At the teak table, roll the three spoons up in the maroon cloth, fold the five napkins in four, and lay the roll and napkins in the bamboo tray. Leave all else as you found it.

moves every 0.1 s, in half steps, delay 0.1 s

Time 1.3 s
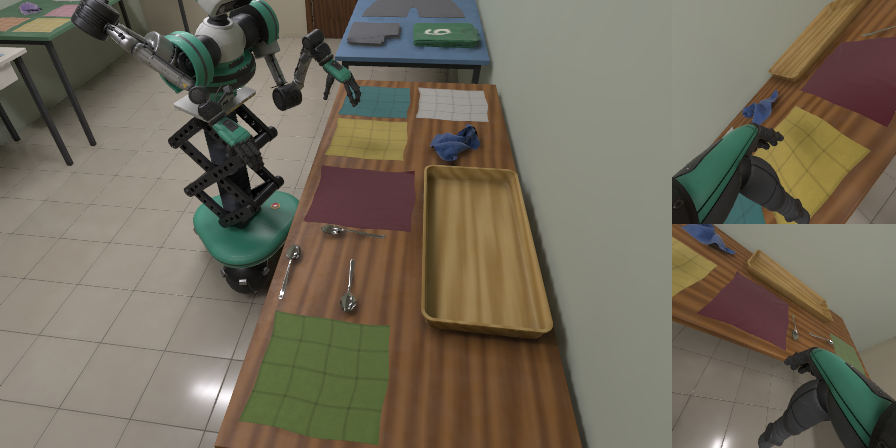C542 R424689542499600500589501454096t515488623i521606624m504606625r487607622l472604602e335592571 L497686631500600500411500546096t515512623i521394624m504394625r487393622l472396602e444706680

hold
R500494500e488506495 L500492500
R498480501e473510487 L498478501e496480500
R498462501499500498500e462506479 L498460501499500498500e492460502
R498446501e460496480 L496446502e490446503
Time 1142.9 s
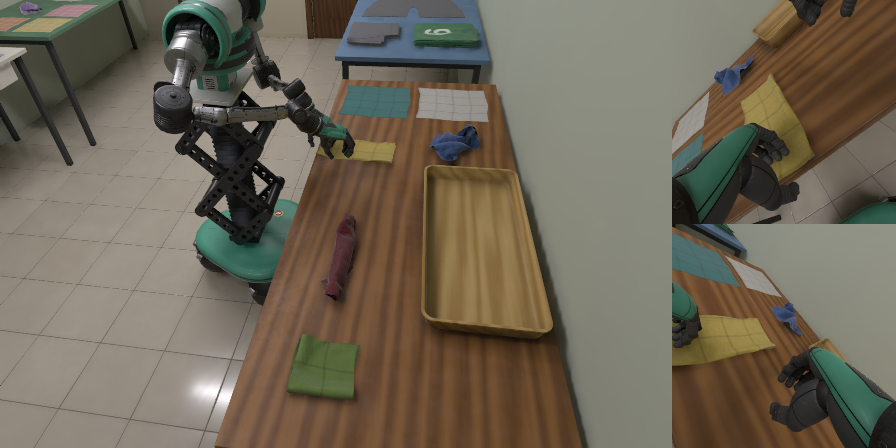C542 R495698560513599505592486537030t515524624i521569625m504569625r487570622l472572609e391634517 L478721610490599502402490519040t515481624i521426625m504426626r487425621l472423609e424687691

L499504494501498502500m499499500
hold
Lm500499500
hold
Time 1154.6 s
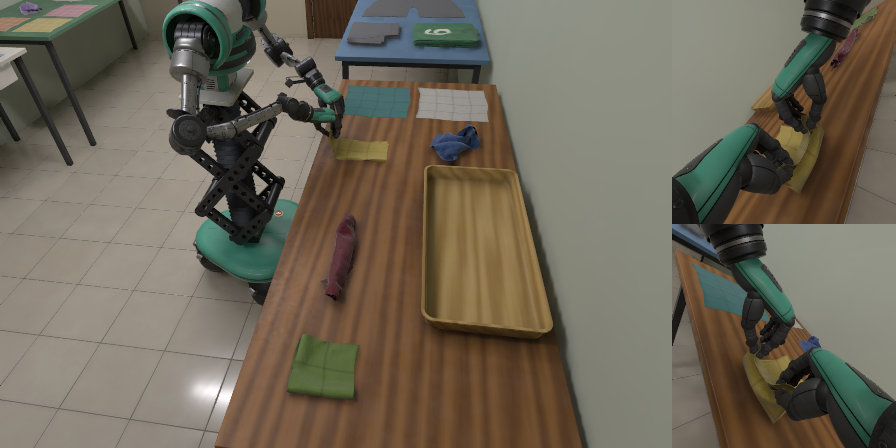C542 R488704601523597513584474548000t516544622i521558625m504557625r487554621l473556609e391661530 L491704622518597481433526570000t514458624i521446626m503447625r488453622l473451609e435678726

R533482494499500503500 L533482494501500502500
R533484494499500503500 L533482494
R533484494499500503500 L532484492504500503500
R533486494496500502500 L535486493
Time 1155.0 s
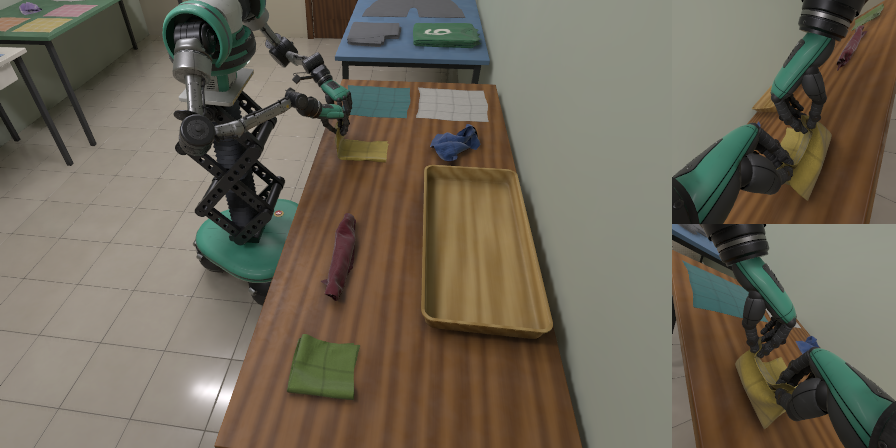C542 R495700600521597512584476548000t516544622i521558625m504557625r487554621l473556609e398662531 L498700621516597482433524570000t514458624i521446626m503447625r488453622l473451609e440677723

R535486493 L535488493
R535490493499500503500 L533492494501500502500
R535492493499500503500 L533494494
R533496494499500503500 L535496493504500503500
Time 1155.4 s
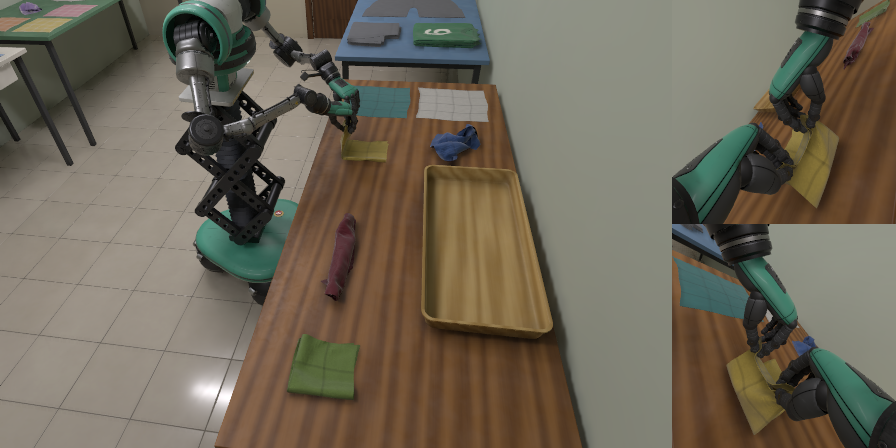C542 R502698598519598511585478549000t516544622i521558625m504557625r487554621l473556609e404662533 L505698620515598484433522570000t514458624i521446626m503447625r488453622l473451609e445675720

R535500493498500501500 L535500493
R535504493499500503500 L534502491
R535508493497500504500 L535506493501500502500
R536510495 L535510493502500504500
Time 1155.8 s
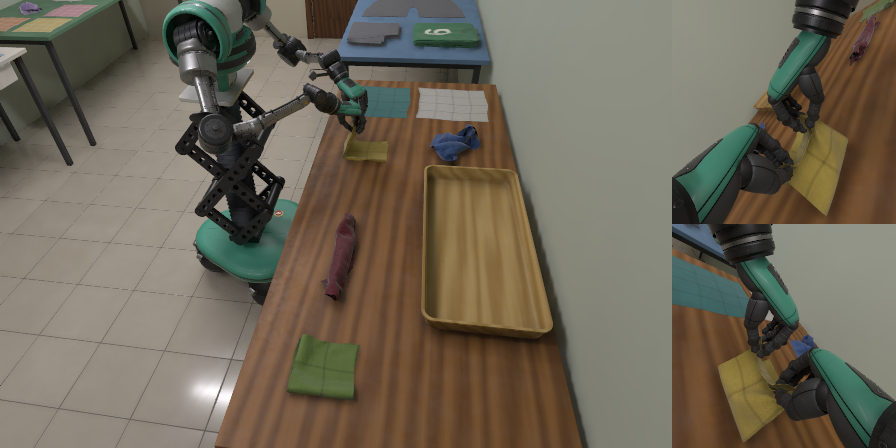C542 R509698597517598510585480549000t516544622i521558625m504557625r487554621l473556609e410663535 L512698618514598486432520571000t514458624i521446626m503447625r488453622l473451609e450674716

R536512495498500501500 L537512494
R536512495498500501500 L535514493503500501500
R533514494497500504500 L535514493503500501500
R531514495 L530516493
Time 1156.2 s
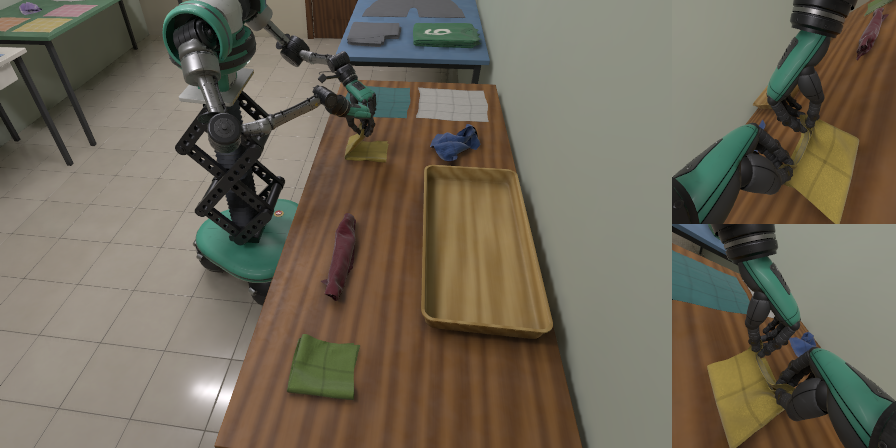C542 R516701596515598509585482549000t516544622i521558625m504557625r487554621l473556609e415664538 L519701617512598487432518571000t514458624i521446626m503447625r488453622l473451609e453672712

R530516493 L529516494501498502500
R529518494498500501500 L527516495
R526520493 L527518495503500501500
R527522495 L527522495
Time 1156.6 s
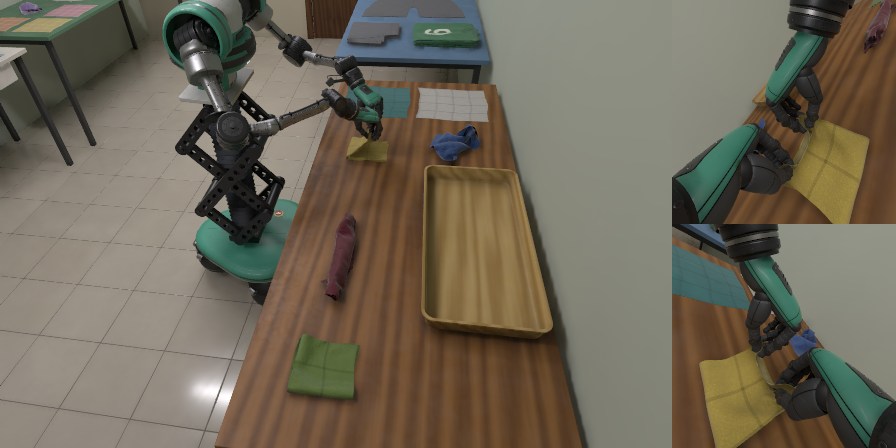C542 R522704595513599508586484549000t516544622i521558625m504557625r487554621l473556609e420665541 L525704616510599488431516571000t514458624i521446626m503447625r488453622l473451609e456671708

R527526495 L528526492
R527528495498500501500 L527530495
R524530494 L524530494500500500500
R522528495 L522528495
